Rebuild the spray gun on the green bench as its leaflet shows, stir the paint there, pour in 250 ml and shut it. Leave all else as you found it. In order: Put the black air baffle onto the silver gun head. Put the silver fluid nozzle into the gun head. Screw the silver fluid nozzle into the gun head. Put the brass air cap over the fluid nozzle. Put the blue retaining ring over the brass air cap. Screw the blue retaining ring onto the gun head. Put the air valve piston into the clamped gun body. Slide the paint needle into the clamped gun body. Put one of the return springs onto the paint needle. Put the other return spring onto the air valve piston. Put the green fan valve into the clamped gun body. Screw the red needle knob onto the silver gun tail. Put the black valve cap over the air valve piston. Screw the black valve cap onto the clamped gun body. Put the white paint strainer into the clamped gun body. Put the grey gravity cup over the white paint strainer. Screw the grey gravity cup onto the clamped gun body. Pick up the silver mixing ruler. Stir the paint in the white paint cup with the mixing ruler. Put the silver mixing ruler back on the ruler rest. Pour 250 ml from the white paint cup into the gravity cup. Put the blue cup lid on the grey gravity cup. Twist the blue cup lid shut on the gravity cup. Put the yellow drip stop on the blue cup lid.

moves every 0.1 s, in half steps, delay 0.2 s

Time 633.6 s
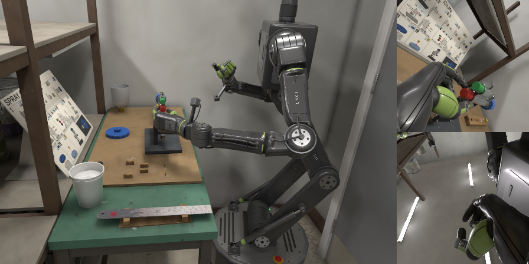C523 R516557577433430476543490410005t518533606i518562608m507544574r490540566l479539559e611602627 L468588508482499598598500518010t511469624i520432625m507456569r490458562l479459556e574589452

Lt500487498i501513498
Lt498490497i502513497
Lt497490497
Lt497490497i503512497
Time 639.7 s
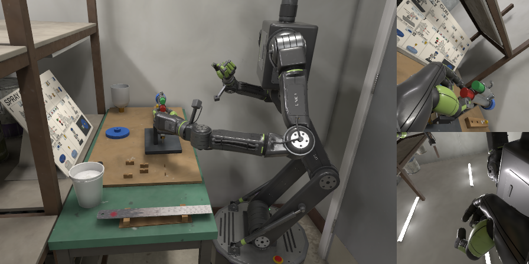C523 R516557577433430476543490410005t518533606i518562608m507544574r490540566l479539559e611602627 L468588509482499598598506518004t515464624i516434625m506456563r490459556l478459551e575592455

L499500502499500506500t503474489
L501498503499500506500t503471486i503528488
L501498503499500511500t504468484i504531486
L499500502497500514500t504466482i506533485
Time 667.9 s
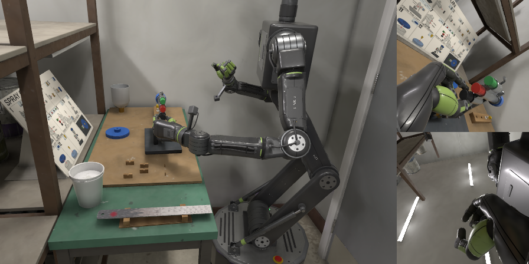C523 R516557577433430476543490410005t518533606i518562608m507544574r490540566l479539559e611602627 L467595508484500599599499516005t509467625i521439626m507455569r490459562l479460556e574596461

Lt496497499i502503499
Lt496500500i503501499
Lt495502500i505499499
Lt498503500i502498500
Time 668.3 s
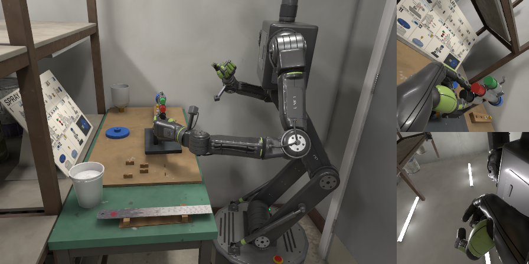C523 R516557577433430476543490410005t518533606i518562608m507544574r490540566l479539559e611602627 L467595508484500599599499516001t503464625i526441626m507455569r490459562l479460556e574596461

Lt504506500i496495500
Lt511507500i490493500
Lt514507500i486494500
Lt511502500i490498500
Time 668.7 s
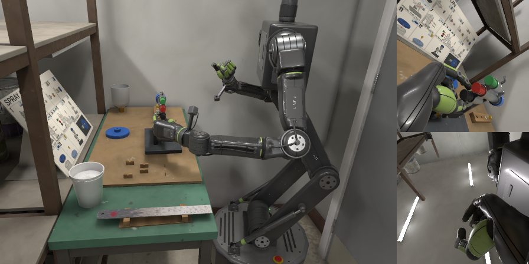C523 R516557577433430476543490410005t518533606i518562608m507544574r490540566l479539559e611602627 L467595508484500599599499516007t503468625i526438626m507455569r490459562l479460556e574596461

Lt506496499i496505499
Lt503490498i501511498
Lt501487498i502513498
Lt498490498
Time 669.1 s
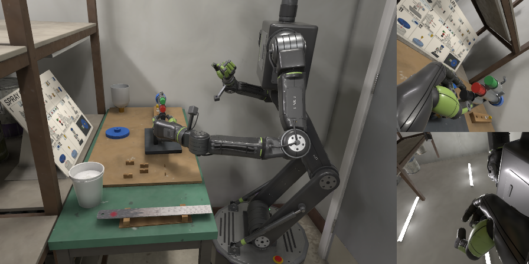C523 R516557577433430476543490410005t518533606i518562608m507544574r490540566l479539559e611602627 L467595508484500599599499516009t516470625i515436626m507455569r490459562l479460556e574596461

Li502511497
L500498504t497489497i503511496
Lt497489497i504512496
Lt497488498i504512497
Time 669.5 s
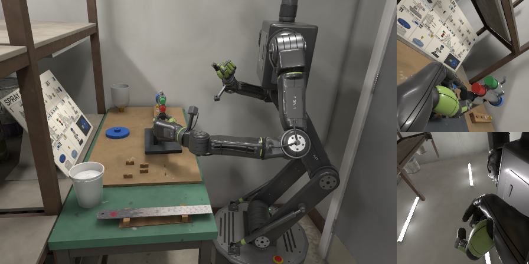C523 R516557577433430476543490410005t518533606i518562608m507544574r490540566l479539559e611602627 L467595508484500599599499516007t514469625i516438626m507455569r490459562l479460556e574596461

Lt498487498i504512497
Lt499486498i503513497
Lt500486498
Lt501487498i499513496
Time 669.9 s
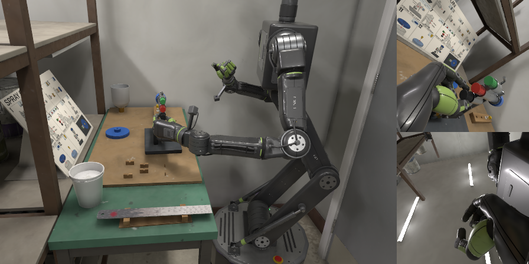C523 R516557577433430476543490410005t518533606i518562608m507544574r490540566l479539559e611602627 L467595508484500599599499516004t508466625i523440626m507455569r490459562l479460556e574596461

Lt496499500i502502500
Lt495502500i504499500
Lt496503500
Lt501505500i499496500
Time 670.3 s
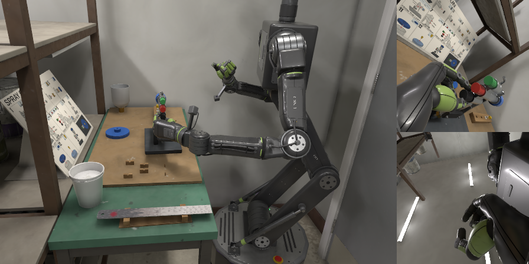C523 R516557577433430476543490410005t518533606i518562608m507544574r490540566l479539559e611602627 L467595508484500599599499516000t503464625i526442626m507455569r490459562l479460556e574596461

Lt508507500i492493500
Lt514507500i488493500
Lt513505500i489496500
Lt508499499i494502499
